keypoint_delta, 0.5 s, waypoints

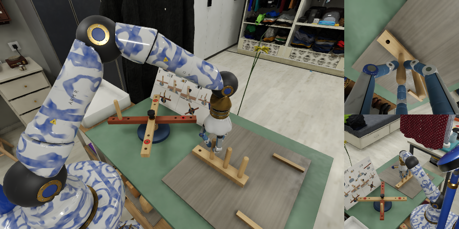R 134 494 423, 0 100 -1, 89 0 -46, 13, tips 0 -15 146, 12 6 146, -13 7 146. Base. Camera 1419, -2 63 78, 100 4 0

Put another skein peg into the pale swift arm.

R470452523509500495487500507t500508496i488494494m512493494 B500500500
